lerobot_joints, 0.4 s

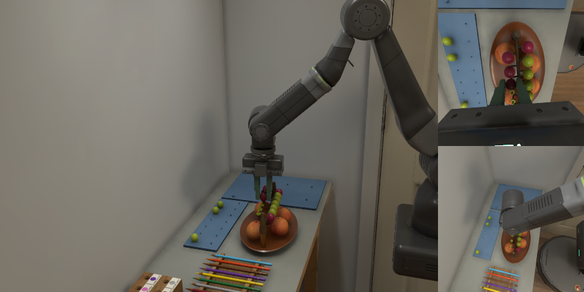R joints -14 38 92 0 49 97, 532 49 111, 1 0 -100, -99 -11 -1, 20. Torso joints 457. Camera 183 1209 703, 36 -87 -34, -93 -37 -5
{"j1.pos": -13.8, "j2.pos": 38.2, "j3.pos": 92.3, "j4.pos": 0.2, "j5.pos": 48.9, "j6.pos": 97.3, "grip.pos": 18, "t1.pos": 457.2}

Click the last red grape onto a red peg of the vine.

{"j1.pos": -13.8, "j2.pos": 38.0, "j3.pos": 92.3, "j4.pos": 0.2, "j5.pos": 49.9, "j6.pos": 97.3, "grip.pos": 32, "t1.pos": 456.6}
